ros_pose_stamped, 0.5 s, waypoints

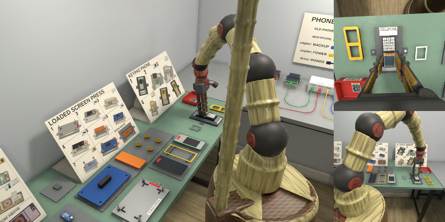R 654 -94 900, -12 -9 -99, -64 77 1, 35. Base. Camera -558 570 1749, 80 -29 -53, -34 -94 0
pose: {position: {x: 0.6543, y: -0.0938, z: 0.9004}, orientation: {x: 0.337, y: -0.939, z: 0.021, w: 0.073}}
gripper: {position: 0.0348}
base: {forward: 0.0000, left: 0.0000, turn_left: 0.000}

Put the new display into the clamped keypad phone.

pose: {position: {x: 0.6546, y: -0.0931, z: 0.8972}, orientation: {x: 0.341, y: -0.937, z: 0.021, w: 0.074}}
gripper: {position: 0.0267}
